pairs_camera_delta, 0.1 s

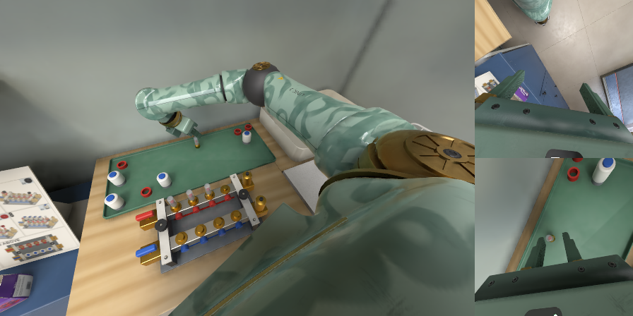R -167 -95 620, 28 23 93, 84 40 -35, 35. L -446 394 44, -1 64 76, -31 73 -61, 110. Base. Head -42 50. Camera 1410, 0 -64 -77

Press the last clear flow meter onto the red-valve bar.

R: position x=-1 y=-3 z=+3 rotation rx=-9.0 ry=+4.5 rz=+17.8 | L: position x=+0 y=+0 z=+0 | base forward=+0 left=+0 turn_left=+0.0
